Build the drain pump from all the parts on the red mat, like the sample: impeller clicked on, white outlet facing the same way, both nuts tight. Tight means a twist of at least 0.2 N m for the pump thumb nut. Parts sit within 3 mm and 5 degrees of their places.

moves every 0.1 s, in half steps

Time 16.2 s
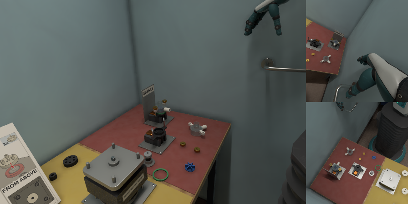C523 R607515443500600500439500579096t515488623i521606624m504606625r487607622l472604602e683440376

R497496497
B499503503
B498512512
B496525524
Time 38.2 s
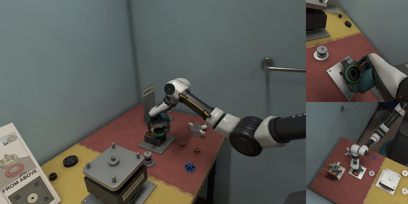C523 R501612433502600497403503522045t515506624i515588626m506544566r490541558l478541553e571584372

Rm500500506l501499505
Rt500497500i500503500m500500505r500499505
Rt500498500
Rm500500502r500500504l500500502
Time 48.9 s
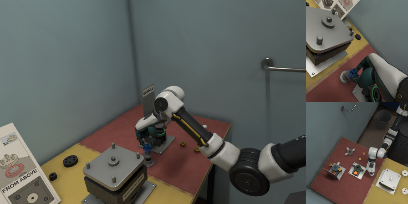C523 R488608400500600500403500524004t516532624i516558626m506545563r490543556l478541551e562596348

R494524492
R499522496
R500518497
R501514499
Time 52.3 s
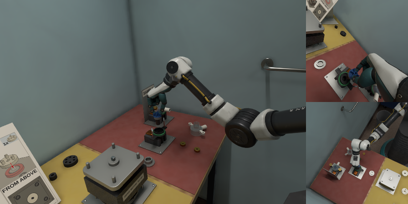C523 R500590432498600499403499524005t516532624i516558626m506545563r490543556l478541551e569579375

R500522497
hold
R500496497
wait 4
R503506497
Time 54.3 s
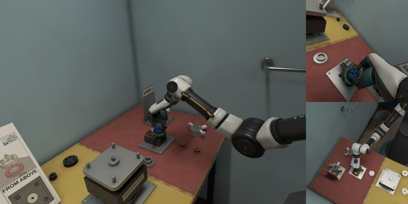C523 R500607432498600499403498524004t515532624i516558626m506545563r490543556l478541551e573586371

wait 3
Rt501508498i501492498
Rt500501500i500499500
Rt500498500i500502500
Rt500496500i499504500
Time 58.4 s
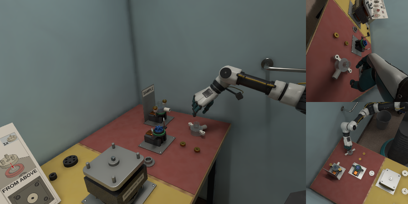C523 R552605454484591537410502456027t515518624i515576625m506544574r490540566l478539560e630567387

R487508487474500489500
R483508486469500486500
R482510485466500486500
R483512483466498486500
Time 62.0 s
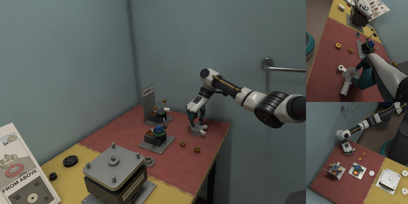C523 R547616448500600500411500455014t515526624i515564626m507544564r490541557l478541552e599572389

R497442494500502500500m500500501l500500501
R479422490500514500500r500501501
R459420482500526500500
R445432476500534500500
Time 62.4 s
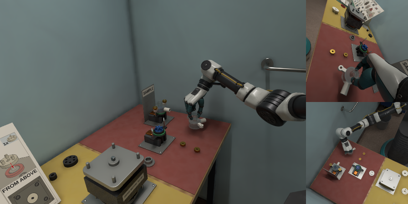C523 R543604447500600500407500463014t515525625i515564626m507544565r490542558l478541553e601571390

R440448475500538500500
R438460478499540501500
R438462478499540501500
R438462478500540500500
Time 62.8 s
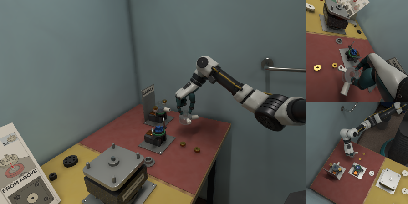C523 R531595443500600500401500490014t515525625i515564626m507544565r490542558l478541553e598575387

R438462475500540500500
R439462476501540501500
R439462476501542501500
R438462478500542500500
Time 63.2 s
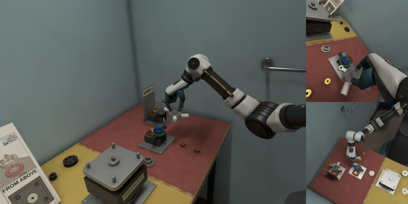C523 R518588438500600500402500518014t515525625i515564626m507544565r490542558l478541553e587579383

R436462476500540500500
R438466475501540499500t501509498i501492498
R439474476501538499500i501493498
R448500479501534499500t501510498i501491498m500500499r499500499l501500499
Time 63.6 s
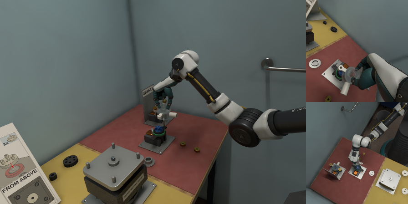C523 R506582434500600500410500544014t515526624i515564626m507544565r490542558l478541553e570579375

R460526483500526500500t501508498i501493498
R479544490500514500500t501509498i501491498r500500498l500500499
R493542496t501507498i501493498r500500499
R500526497m500500501
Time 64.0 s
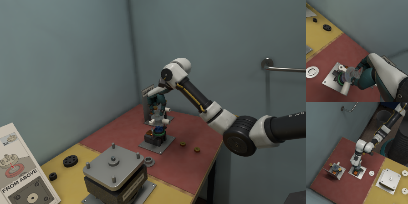C523 R500590432500600500416500555013t515526624i515564626m507544564r490542557l478541552e566583370

Rr500500501l501500501
hold
hold
hold
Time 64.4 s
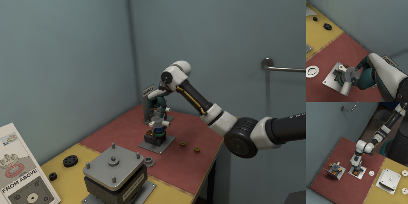C523 R500591432500600500416500555013t515526624i515564626m507544565r490542558l479541552e566583369

hold
hold
R503502500501502499500
R503508500
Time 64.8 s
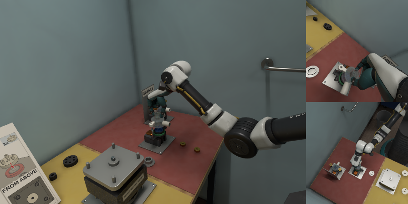C523 R500591432500600500416500555013t515526624i515564626m507544565r490542558l479541552e566583369

R501514499
R501514499
R501514499
R500512497
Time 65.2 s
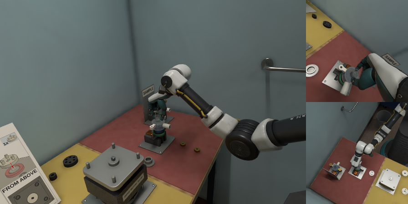C523 R500595433501600500417500555013t515526624i515564626m507544565r490542558l479541552e567585368

R500514497
R501518496
R501518496
R500512497
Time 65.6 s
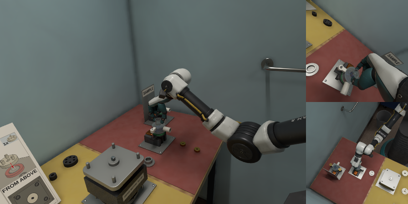C523 R501599432501600500417500555013t515526624i515564626m507544565r490542558l479541552e568587367

R500504497
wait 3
Rt500504499i500497499
Rt500500501i500500501
Rt500498500i500502500
Rt500496500i500504500
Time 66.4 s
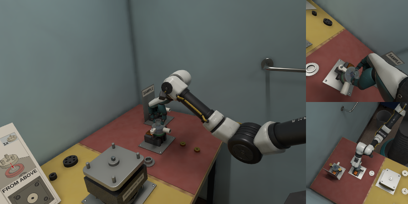C523 R500600432500600500417500555016t515524624i515566626m507544565r490542558l479541552e568587367

Rt500495499i500504499
Rt500497500i500505500
Rt500500501i500504500m500499504r500500502l500499502
Rt500501500m499500506l501497503
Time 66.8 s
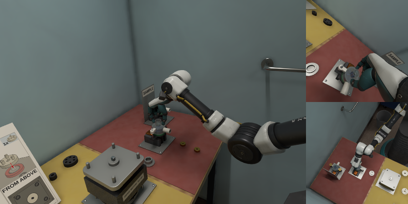C523 R500600432500600500417500555022t515521625i515571626m507544567r490542559l479541553e568587367

R501482499t500501500m499500506r500497504l501498504
R501456499m500500505r500498504l500498503
R517442494506500503500r500498504
R545450483514500508500m500500502r500500502l500500502
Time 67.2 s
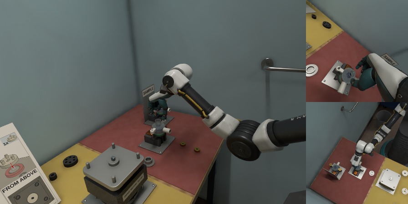C523 R502593432499600503417498555021t515522624i515572626m507543573r490540563l478538557e568585368

R575484473520500514500m500500502r500500502
R592520470524500518500r500500502
R596548468524500518500r500500502l500500502
R592558467524500518500
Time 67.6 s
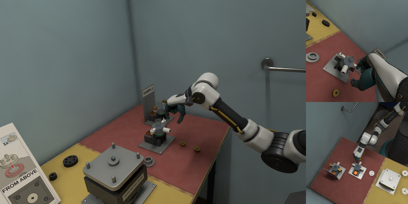C523 R520598428487597519418479554021t515522624i515572626m507543574r490540566l479539559e595597366

R586558467523498517500
R580562470521498515500
R565562474517498514500
R537556483511500508500
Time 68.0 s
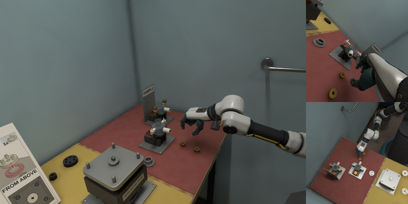C523 R534610423477592532421463549021t515522624i515572626m507543574r490540566l478539560e631597361

R513540493504500504500
R500522497
hold
hold
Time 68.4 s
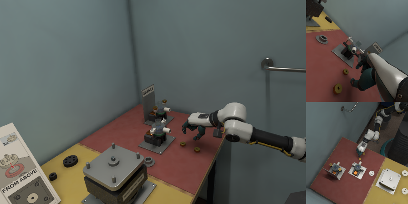C523 R535614423476591533421462549021t515522624i515572626m507543574r490540566l478539560e634598358

hold
hold
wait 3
R493500501494500494500
R487504504486500489500
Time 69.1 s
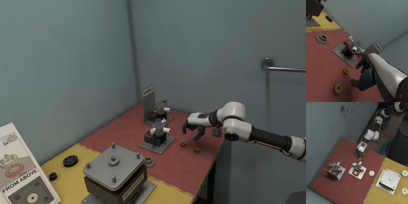C523 R534615423478593530421465550021t515522624i515572626m507543574r490540566l478539560e633598358

R477508506479500485500
R473510507473500482500
R470510507470500479500
R473512507470500479500
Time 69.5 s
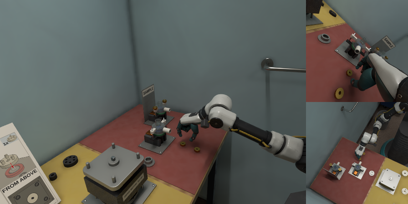C523 R530618424491599512417486554021t515522624i515572626m507543574r490540566l478539560e618600361

R475522506474500480500
R482530504479500485500
R489530500
R497524497
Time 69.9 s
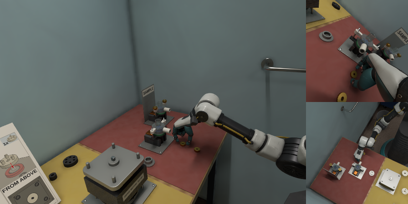C523 R527624425500600500417500555021t515522624i515572626m507543574r490540566l478539560e605601363

R500514497500500500500
hold
hold
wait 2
Rt500505500i500494500
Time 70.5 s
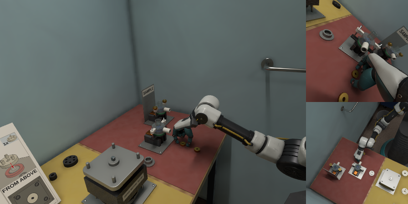C523 R526626425500600500417500555021t515522624i515572626m507543574r490540566l478539560e605601362

hold
Ri500494500
Rt500504500i500494500
Rt500504500i500494500
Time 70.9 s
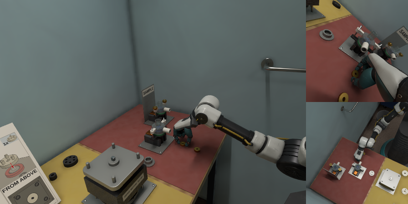C523 R526626425500600500417500555012t515527624i515564626m507543574r490540566l478539560e605601362

Ri501494500
Rt500501500i501497499
R501496499t500506498i501492497m500500499r500500499l501501499
Rt501512496i502487495m500500497r500500497l501500497
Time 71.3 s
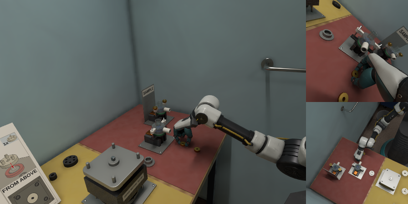C523 R527626425500600500417500555011t515527625i516562626m507544574r490540566l479539560e605601362

Rt501517495i502485495
Rm500500497r500500497l501500497
Rm500500497r500500497l501500497
Rt502515496m500500497r500500497
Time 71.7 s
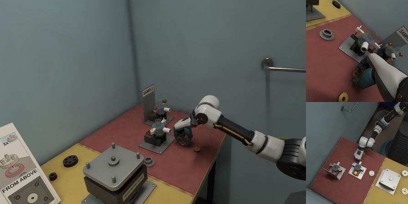C523 R527626425500600500417500555009t515529624i515562625m507544570r490540562l479539555e605601362

Rm500500497r500500497l500500498
Rm500500497r500500497l500500498
R500492497
R500470497m500500497r500501498l500501498
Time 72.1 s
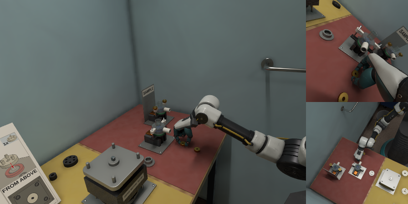C523 R527625425500600500417500555009t515529624i515562625m507544567r491539559l479539553e605601362

R499442499
R493412504501494499500m500500497
R486400511501486499500m500501498r499501499l500501499
R472404523500474500500
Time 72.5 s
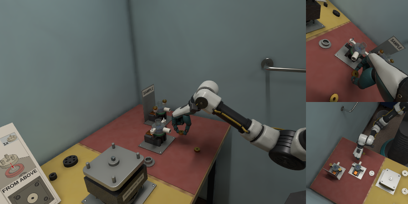C523 R525611426500600501414500552009t515529624i515562625m507544564r490541558l479540552e602597368

R463420531500466500500
R459434536500462500500m500500499r500501499l500501499
R458444537500462500500
R459450538500462500500
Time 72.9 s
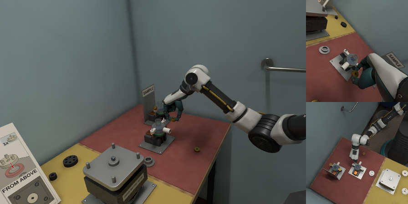C523 R516597434500600500403500526010t515529624i515562625m507545563r490542556l478542551e589587377

R458452537500460500500r500502499
R459458536500460500500
R462468533501464501500
R473496521501476501500
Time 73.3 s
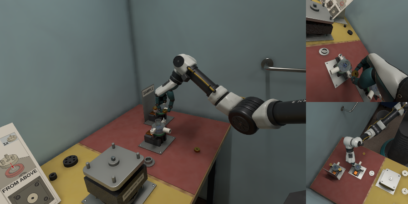C523 R508590442500600500400500500010t515529624i515562625m507545563r490543556l478542551e574572382

R489518509501488501500
R499522499
hold
hold
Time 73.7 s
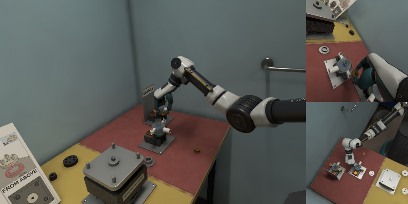C523 R507594442500600500400500497010t515529624i515562625m507545563r490543556l478542551e572570383

hold
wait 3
R500502497
R500510497
R501516496
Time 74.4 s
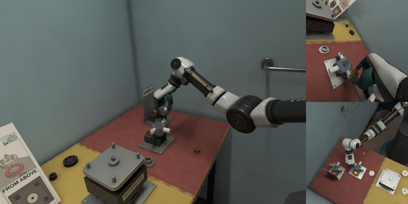C523 R507595442500600500400500497010t515529624i515562625m507545563r490543556l478542551e572571382

R501516496
R501514496
R500514497
R500512497
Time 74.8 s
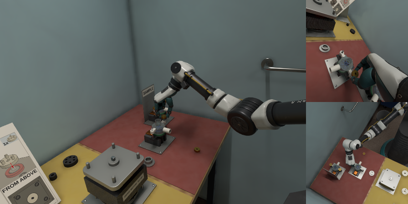C523 R507599442500600500400500497010t515529624i515562625m507545563r490543556l478542551e573572382

R500508497500500500500
hold
hold
R503498497500510500500
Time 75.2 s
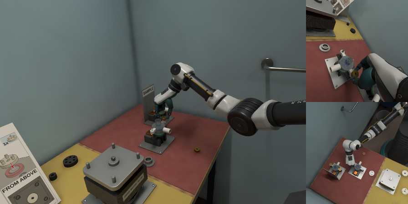C523 R507600442500600500400500497009t515529624i515562625m507545563r490543556l478542551e573573382

R503498497500520500500
R503498497500530500500
R500498497500536500500
R500498497500540500500
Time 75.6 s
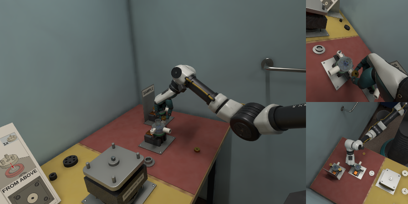C523 R507600442500600500401500515009t515529624i515562625m507545563r490543556l478542551e575577380

R500496497500542500500
R500498497500540500500
R501498496500540500500
R501498496500540500500
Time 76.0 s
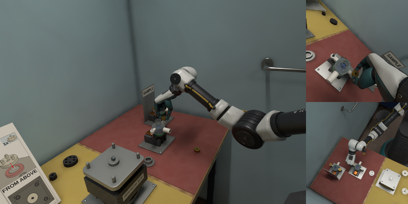C523 R507600442499600499409500542009t515529624i515562625m507545563r490543556l478542551e575582376

R500498497500542500500
R501498499501540499500
R501496496501538499500
R501498496501534499500
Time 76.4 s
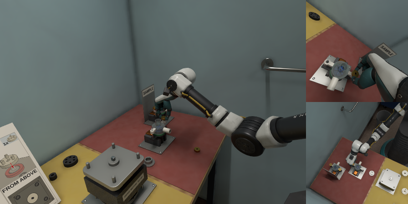C523 R507600442500600500425500566009t515529624i515562625m507545563r490543556l478542551e573585372

R500498497500528500500
R500496497500516500500
Rt504515496
hold
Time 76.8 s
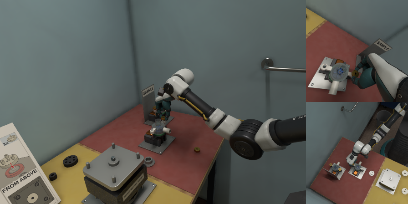C523 R507600442499600500434500575009t515529624i515562625m507545563r490543556l478542551e571586370

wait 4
R501498496t501507498i501492498
Rt501500500i500499500
Rt500498500i500502500
Rt500496500i500504500
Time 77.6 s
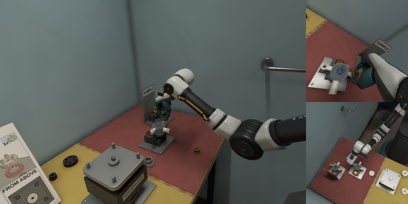C523 R507600442499600500434500575011t515528624i515564626m507545563r490543556l478542551e571586370

Rt500491500i500510499m500500502r500499502l500499501
Ri500511499m500499507r500496504l501498505
Rt500495500i500507500m500498508r500499505l500499504
Ri500502500m499499507r500499503l501498504
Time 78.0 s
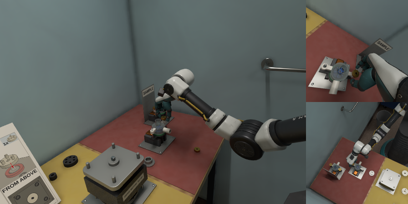C523 R507601442500600500434500575024t515520624i515574625m507543568r490540559l479540554e571586370

R503498497507498507500m499500505r500501505l500499504
R506500494518496515500i500499500l501499504
R510506493527494524500m500501502
R510506493531492528500r500500502
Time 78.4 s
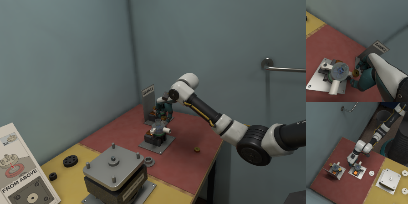C523 R508601442490599510432486572024t515520624i515574625m506543573r490541564l479539558e578592367

R507508493531492528500m500500501l500500501
R507508493531492528500r500499501
R516504493524492524500r500499501
R534502491
